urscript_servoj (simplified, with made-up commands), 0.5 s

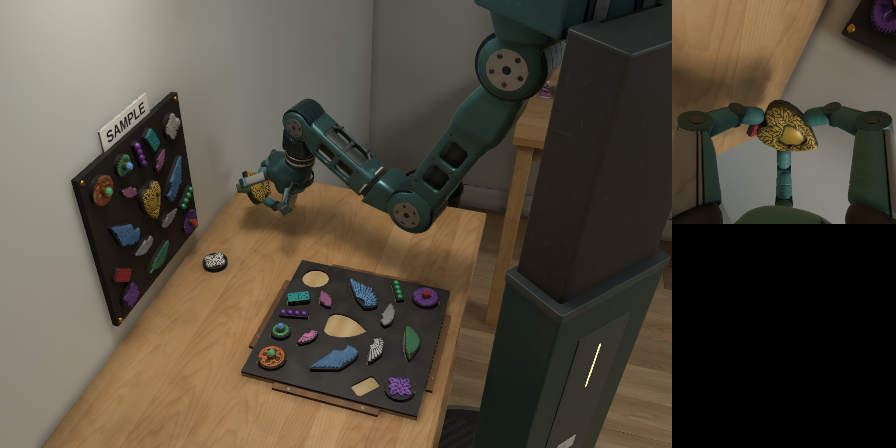R joints -26 18 102 -1 -110 -4, 543 225 87, 68 35 -65, 56 33 76, 51, tips 0 -34 143, 29 17 140, -29 17 140. Torso joints 670. Base. Camera -556 720 906, 67 -42 -61, -54 -84 0
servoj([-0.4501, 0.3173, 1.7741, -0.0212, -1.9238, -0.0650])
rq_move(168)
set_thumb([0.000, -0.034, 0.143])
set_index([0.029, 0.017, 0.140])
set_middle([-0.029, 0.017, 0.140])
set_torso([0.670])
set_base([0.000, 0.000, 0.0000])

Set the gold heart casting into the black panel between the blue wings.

servoj([-0.6836, 0.1920, 1.9154, -0.4839, -1.7898, -0.7715])
rq_move(193)
set_thumb([0.000, -0.028, 0.141])
set_index([0.022, 0.012, 0.137])
set_middle([-0.022, 0.012, 0.138])
set_base([0.000, 0.000, 0.0004])
